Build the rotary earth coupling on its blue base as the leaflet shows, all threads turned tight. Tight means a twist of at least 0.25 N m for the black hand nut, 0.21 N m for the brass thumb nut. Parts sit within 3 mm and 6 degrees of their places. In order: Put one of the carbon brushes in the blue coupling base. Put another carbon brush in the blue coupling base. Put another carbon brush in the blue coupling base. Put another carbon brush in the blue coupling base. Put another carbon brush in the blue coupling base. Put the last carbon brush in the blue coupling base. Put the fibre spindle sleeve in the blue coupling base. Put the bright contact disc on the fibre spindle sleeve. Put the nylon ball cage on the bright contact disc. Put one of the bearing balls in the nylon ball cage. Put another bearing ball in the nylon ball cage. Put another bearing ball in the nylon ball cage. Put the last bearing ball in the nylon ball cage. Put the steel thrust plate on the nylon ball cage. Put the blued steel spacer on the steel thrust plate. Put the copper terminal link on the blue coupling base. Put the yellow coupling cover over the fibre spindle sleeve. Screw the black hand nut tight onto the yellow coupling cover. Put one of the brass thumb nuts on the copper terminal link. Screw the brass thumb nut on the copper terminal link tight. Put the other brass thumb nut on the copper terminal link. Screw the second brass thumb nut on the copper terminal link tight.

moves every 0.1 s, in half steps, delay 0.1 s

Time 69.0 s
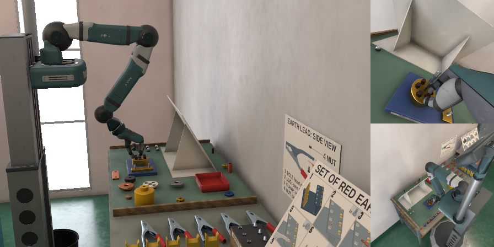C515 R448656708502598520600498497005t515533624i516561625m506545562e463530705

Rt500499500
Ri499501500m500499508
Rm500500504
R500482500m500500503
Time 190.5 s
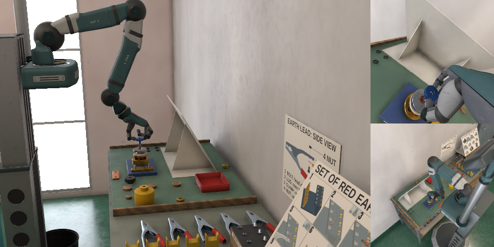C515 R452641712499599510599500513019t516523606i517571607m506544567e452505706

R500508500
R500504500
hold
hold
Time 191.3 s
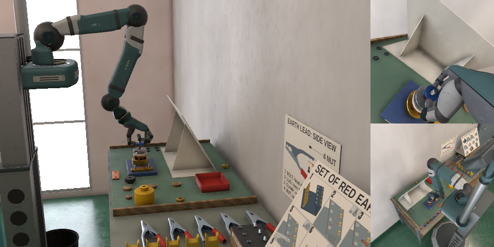C515 R452647712499599510599500513019t516523606i517571607m506544567e453510707

R500522498t500501500i500499500
R500508500t500499500i500501500
Rt500496500i500503500
Rt499495501i499505500
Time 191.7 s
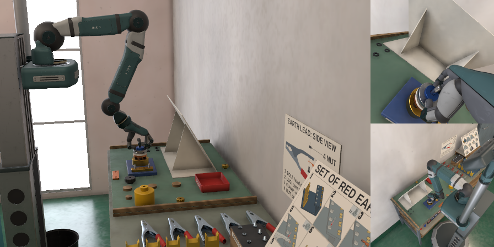C515 R452650712499599510599500513020t516523606i517571607m506544567e454516707

Rt499496500
hold
Rt499498500
Rt500498500
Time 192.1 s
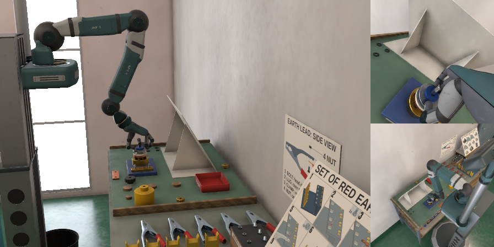C515 R452650712499599510599500513026t515518606i516576607m506544567e454516707

hold
hold
hold
hold
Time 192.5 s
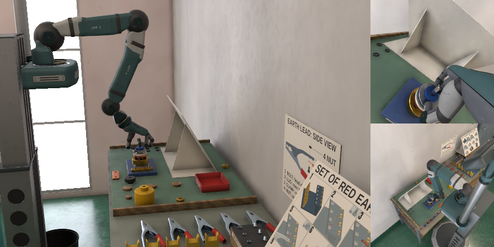C515 R452650712499599510599500513027t515518606i516576607m506544567e454515707

hold
hold
R500466500
R499432498
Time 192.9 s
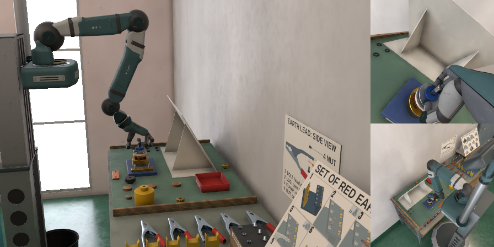C515 R452650711499600510599500513028t515517606i516576607m506544567e454515707

R487424485496500499500t501500500m500500503
R475446467492498498500t501504500i500497500m500500507
R461494447488498497500t500502500i500498500m500500505
R452544435486498497500t500503500i500497500m500500504
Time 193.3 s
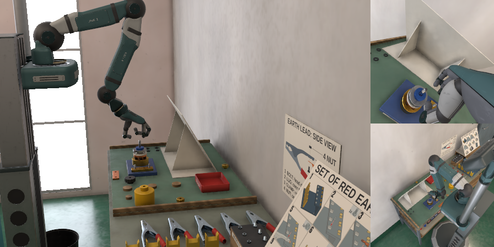C515 R448637707500600506599499514025t516519607i516575607m506543572e452502704

R447570430484500496500t500501500m500500501
R447576430484502496500t501503499i501497499m500500498
R447576430484504498500t500499500i500499500m500500501
R450574434484506498500t500502499i500497499m500500499
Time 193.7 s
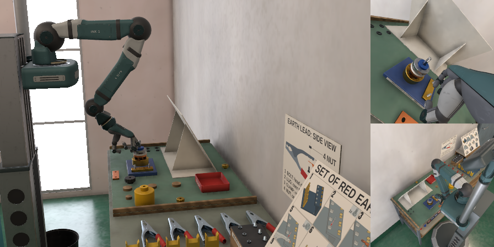C515 R437651692502600495599499514021t516521606i517572607m506544573e457522693

R454566442485508501500t500500501i499501500m500500502
R464552452489508502500
R480530472494506501500i500502501m500500501
R493512488t500499500
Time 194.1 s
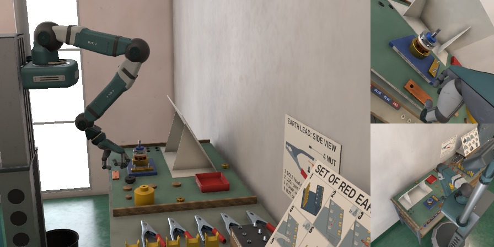C515 R429664681501599487600500509021t516521607i517572607m506543574e456541678

hold
hold
R501508515500492500500
R501520529500484500500
